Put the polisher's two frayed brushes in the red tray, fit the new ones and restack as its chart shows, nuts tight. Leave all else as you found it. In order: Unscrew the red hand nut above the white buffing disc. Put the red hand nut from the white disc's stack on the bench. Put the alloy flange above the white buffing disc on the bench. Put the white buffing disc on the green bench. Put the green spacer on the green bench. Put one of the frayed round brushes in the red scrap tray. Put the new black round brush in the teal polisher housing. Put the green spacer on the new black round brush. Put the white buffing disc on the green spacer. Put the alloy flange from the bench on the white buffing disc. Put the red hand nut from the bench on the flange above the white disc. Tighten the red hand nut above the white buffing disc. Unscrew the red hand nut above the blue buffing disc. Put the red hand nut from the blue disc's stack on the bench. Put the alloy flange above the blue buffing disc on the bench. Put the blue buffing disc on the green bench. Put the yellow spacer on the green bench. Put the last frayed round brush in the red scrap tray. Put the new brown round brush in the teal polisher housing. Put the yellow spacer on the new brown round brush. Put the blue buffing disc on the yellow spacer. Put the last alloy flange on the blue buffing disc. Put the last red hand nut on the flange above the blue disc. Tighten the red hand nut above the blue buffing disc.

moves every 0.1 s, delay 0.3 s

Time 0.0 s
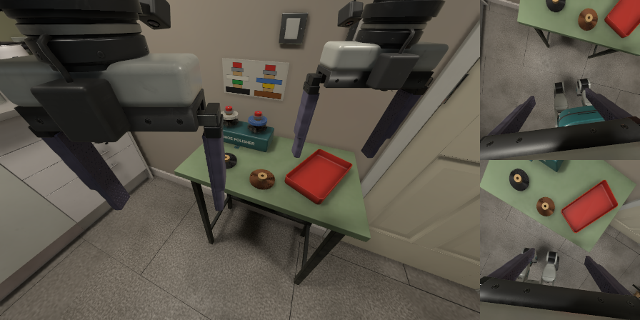C541 R545554312500600500600500500128e606500270 L476554283500600500600500500128e403500276 E500540

hold
R500498500 L500498500
R500492500e500492500 L500492500e500492500
R500484500e500484500 L500485500e500484500
R500478500e500479500 L500478500e500479500
R500474500e499478500 L500474500e501478499
R500476500e499479500 L500476500e501478499
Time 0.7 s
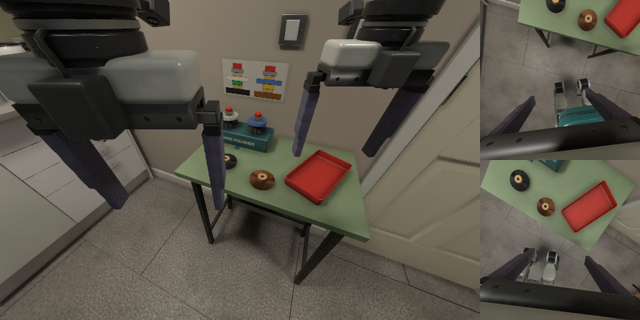C541 R545553312500600500600500500128e606501270 L476553283500600500600500500128e403501275 E500540

R500480500e500480500 L500480500e500480500
R500481500e500480500 L500480500e500480501
R500481500e500479500 L500480500e500480501
R500479500e500479500 L500480500e500479500
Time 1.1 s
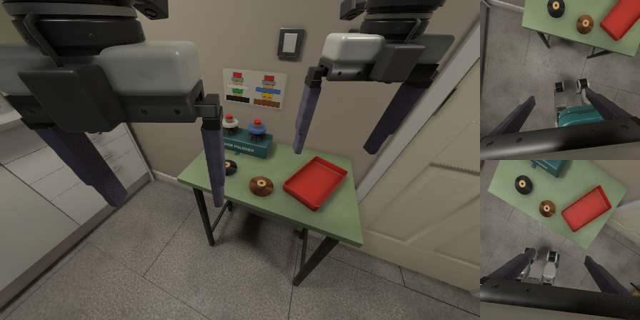C541 R545552312500600500600500500128e606500270 L476552283500600500600500500128e403501275 E500540

R500479500e500479500 L500480500e500479500
R500480500e500480500 L500480500e500479500
R500485500e501481500 L500484500e499481501
R500491500e502487500 L500491500e499487501
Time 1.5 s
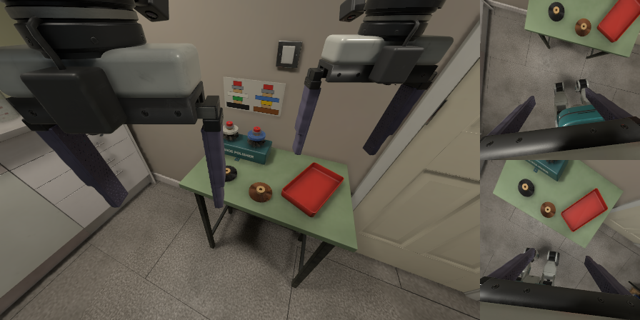C541 R545552312500600500600500500128e606500270 L476552283500600500600500500128e403501275 E500540

hold
R500500500
hold
hold
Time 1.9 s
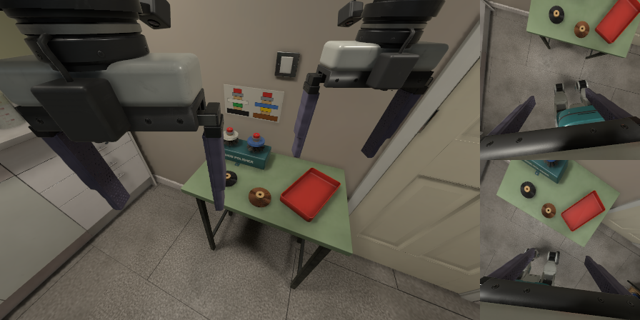C541 R545554312500600500600500500128e606500270 L476554283500600500600500500128e403501276 E500540

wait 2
L502499499499499499500
L504499497498496497500
L507498495497493495500
L510497493495491494500
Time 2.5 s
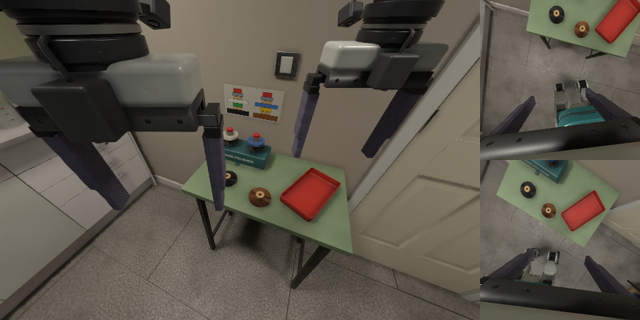C541 R545554312500600500600500500128e606500270 L476554283500600500600500500128e403501276 E500540

L513496491493488492500
L516494488490486490500e493502496
L519492486488483489500e491502495
L523488484485480487500e490505496
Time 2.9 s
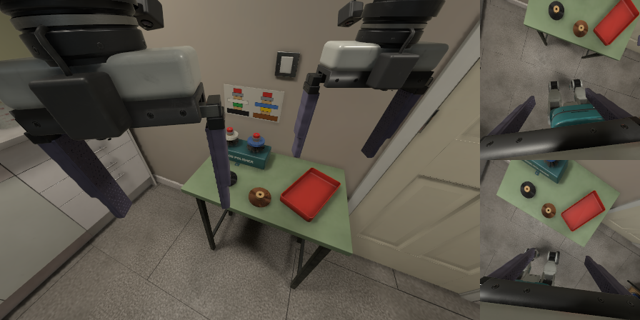C541 R545554312500600500600500500128e606500270 L479553281505600497600495508128e402501275 E500540

L525484482480477486500e488509497
L527480480474475485500e485513497
L527475480468474484500e482518497
L525469481462474484500
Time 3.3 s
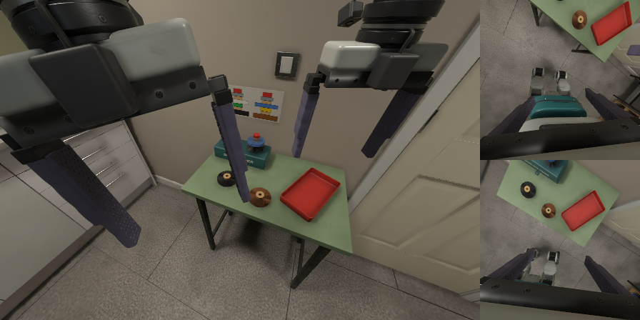C541 R545554312500600500600500500128e606500270 L488550275526595483591482536128e398503274 E500540

L522465486458474485500
L519461494454474486500
L514457505449475487500
L509455519445475488500
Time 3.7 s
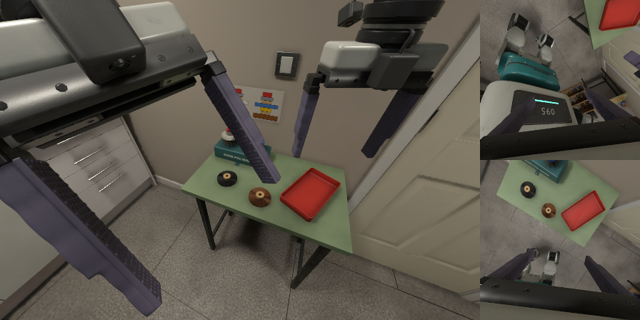C541 R545554312500600500600500500128e606500270 L499539267557571459565490575128e391510273 E500540

L504457534442475490500
L498461549440476491500e481523483
L493469562438477491500
L489480571437478492500
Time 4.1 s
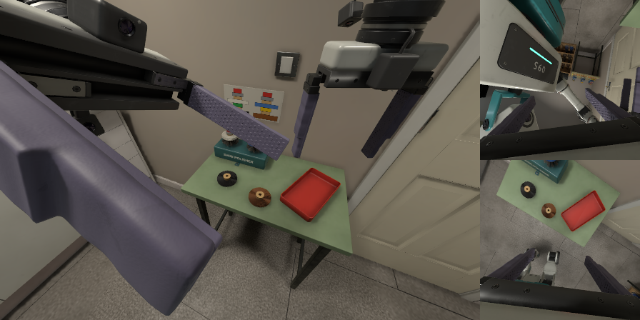C541 R545554312500600500600500500128e606500270 L506521269585521452535544583128e382523270 E500540

L486492576437480492500e488513485
L483505578437481492500e491507487
L480521575437482493500e493506489
L477538570437482494500e494504490
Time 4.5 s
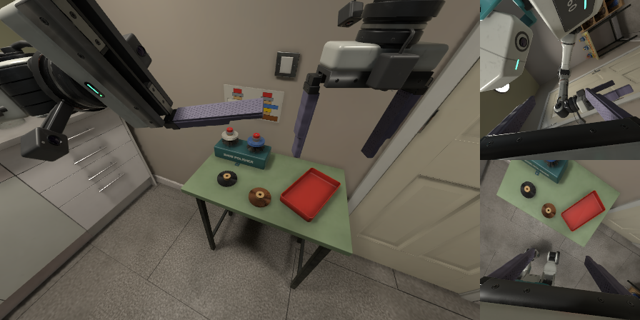C541 R545554312500600500600500500128e606500270 L503507294597478488524594524128e375533263 E500540

L474552563438481494500e496501492
L471561554442480496500e498496494
L469562544449480500500e500495498
L466556538457479504500e502491502
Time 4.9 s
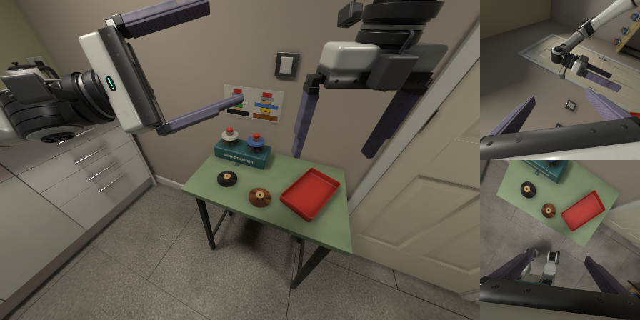C541 R545554312500600500600500500128e606500270 L494516327591480537539574445128e372536258 E500540

L465551528463481507500e504487504
L462544520468481509500e506484505
L461538511470481509500e506484505
L460533503471481509500e506484505
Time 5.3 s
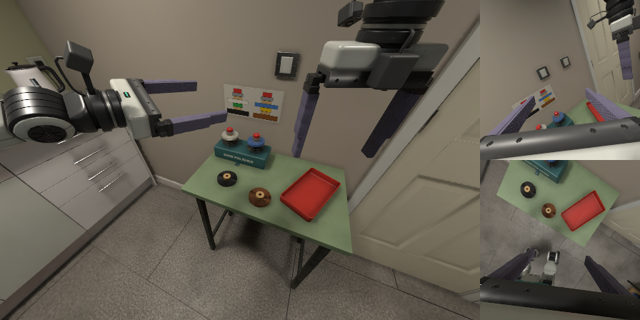C541 R545554312500600500600500500128e606500270 L481542347574519564562518424128e372533257 E500540

L460529494473482509500e507483504
L461524487474483509500
L463518481475484509500
L466514476477485508500
